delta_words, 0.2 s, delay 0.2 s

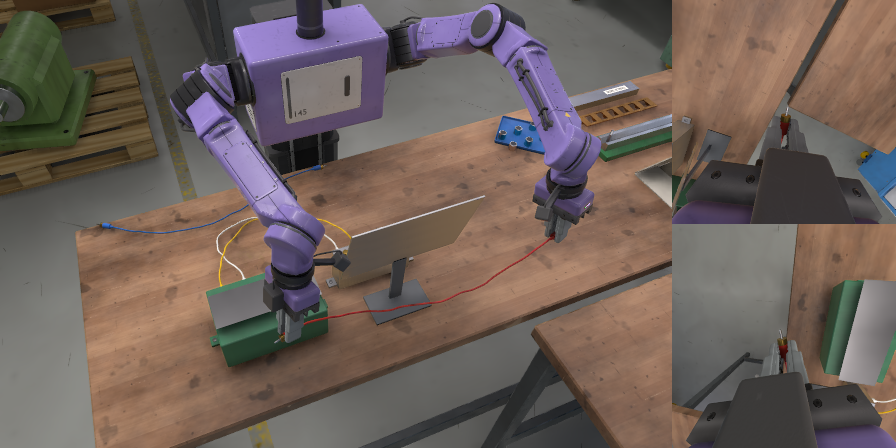R -88 829 468, -10 97 -23, -60 13 79, 12. L 435 829 686, 16 99 -5, 63 -14 -76, 12. Base. Camera 1069, -1 76 65, 100 1 0

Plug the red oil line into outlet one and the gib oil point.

R left 4 up 139 away 10 tipnear 12 ccw 2 tipright 4 close 12 L left 1 up 138 away 5 tipnear 9 cw 21 tipright 10 close 12
